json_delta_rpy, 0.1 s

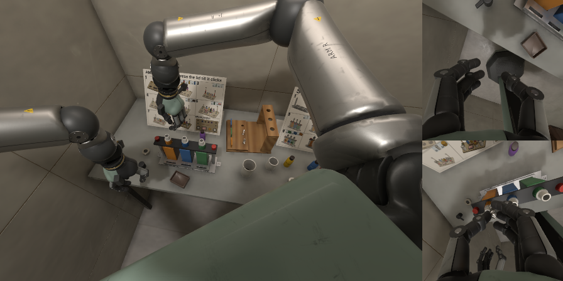R 570 -81 253, 9 8 -99, -77 -63 -12, 7, tips 0 -11 144, 23 6 145, 0 14 147, -23 7 145. L 437 119 173, 1 0 -100, -22 -98 -1, 30, tips 0 25 145, 23 -30 147, 0 -22 147, -23 -30 146. Base. Head -26 55. Camera 121 -31 742, 51 -25 -82, -43 -90 0

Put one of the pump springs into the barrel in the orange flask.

{"right": {"position": {"x": -0.9, "y": 6.7, "z": -4.6}, "rotation": {"roll": 0.4, "pitch": -0.5, "yaw": 0.0}, "grip": 0.00}}
